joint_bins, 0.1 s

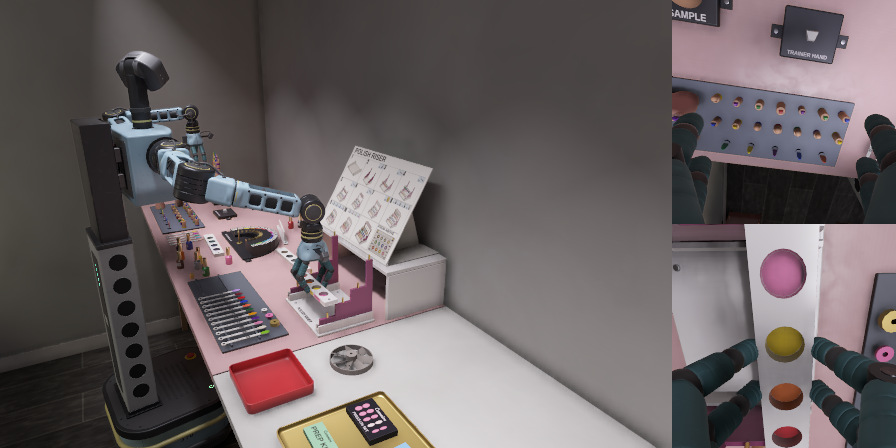R joints 90 103 -106 81 -88 74 -14, 297 -645 858, 0 0 -100, -99 14 0, 32, tips 18 -23 130, 19 25 131, -19 26 131, -19 -23 131. L joints 44 100 -36 118 -79 94 -68, 356 420 1017, 0 0 -100, 0 -100 0, 112, tips 19 66 131, 19 -66 131, -19 -66 131, -19 66 131. Torso joints 683. Base. Camera -332 -1659 1458, 54 77 -33, 82 -58 -1

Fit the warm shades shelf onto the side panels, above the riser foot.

127 128 127 128 129 127 128 39 128 128 128 128 128 128 128 128 128 128 128 128 128 128 128 128 128 128 128 255 128 128 128 128 128 128 128 128 128 128 128 128 128 128 128 128
